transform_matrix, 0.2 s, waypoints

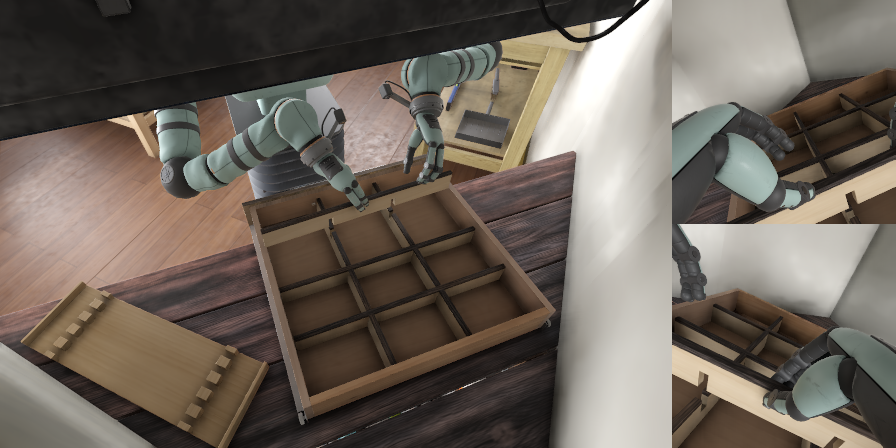R 540 41 936, 15 45 -88, 98 0 17, 4, tips 12 31 105, 16 47 105, 4 47 105. L 540 153 971, 28 -44 -86, -96 -13 -25, 35, tips 13 -15 105, 18 -63 106, 4 -63 105. Base. Camera 997 -155 1452, -62 19 -76, 33 94 -3
right matrix: -0.078 0.985 0.155 0.540 0.891 -0.001 0.453 0.041 0.446 0.173 -0.878 0.936; gripper: 0.004; thumb: 0.012 0.031 0.105; index: 0.016 0.047 0.105; middle: 0.004 0.047 0.105
left matrix: 0.005 -0.961 0.278 0.540 -0.890 -0.131 -0.437 0.153 0.456 -0.245 -0.856 0.971; gripper: 0.035; thumb: 0.013 -0.015 0.105; index: 0.018 -0.063 0.106; middle: 0.004 -0.063 0.105
base: 0.000 0.000 0.000

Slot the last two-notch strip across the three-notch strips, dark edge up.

right matrix: -0.070 0.985 0.158 0.540 0.892 -0.009 0.451 0.041 0.446 0.172 -0.878 0.937; gripper: 0.000; thumb: 0.014 0.052 0.096; index: 0.017 0.034 0.100; middle: 0.004 0.040 0.102
left matrix: 0.001 -0.964 0.267 0.539 -0.891 -0.122 -0.437 0.154 0.454 -0.237 -0.859 0.968; index: 0.018 -0.064 0.106
